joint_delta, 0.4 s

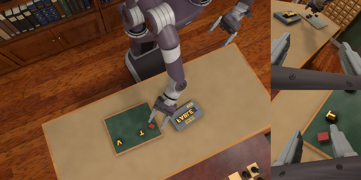R joints -1 2 84 58 92 -41 131, 514 -329 84, 44 -65 -62, -84 -55 -2, 54. L joints 46 -4 85 90 -115 -89 -153, 299 144 152, 36 -93 -8, -87 -36 33, 94. Torso joints 660. Base. Camera 546 -451 959, -24 12 -96, 48 88 -1

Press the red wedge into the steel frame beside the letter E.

R534486527506422529534497 L500505503496501502497500 T503 B500500500
